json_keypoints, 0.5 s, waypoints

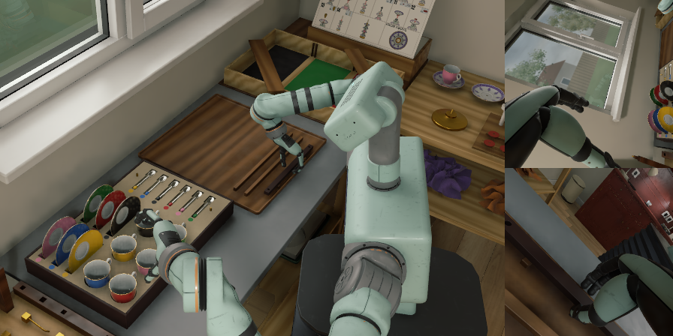R 261 -478 31, 0 0 -100, -92 40 0, 25, tips 13 20 105, 18 58 105, 3 59 105. L 470 309 451, 59 -26 -77, -30 81 -50, 81, tips 13 10 103, 18 -89 104, 3 -90 105. Camera 241 1026 1259, 7 -77 -64, -99 -15 7
{"right": {"points": [260.4, -478.5, 150.5, 281.4, -487.3, 30.5, 239.8, -469.0, 30.5], "thumb": [12.8, 20.4, 104.8], "index": [17.6, 58.3, 105.1], "middle": [3.1, 58.6, 105.0]}, "left": {"points": [400.1, 340.7, 543.6, 455.2, 350.2, 426.1, 485.5, 268.7, 476.9], "thumb": [12.7, 10.4, 103.3], "index": [17.8, -89.1, 104.2], "middle": [3.4, -89.6, 105.2]}}

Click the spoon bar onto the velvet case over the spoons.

{"right": {"points": [261.7, -479.2, 151.5, 275.3, -484.8, 31.5, 248.6, -473.1, 31.5], "thumb": [12.9, 30.0, 104.8], "index": [17.6, 51.2, 105.1], "middle": [3.2, 49.9, 105.1]}, "left": {"points": [400.0, 340.9, 543.3, 455.3, 350.6, 425.9, 485.6, 269.1, 476.6], "thumb": [12.7, 10.3, 103.3], "index": [17.8, -89.0, 104.3], "middle": [3.4, -89.5, 105.3]}}
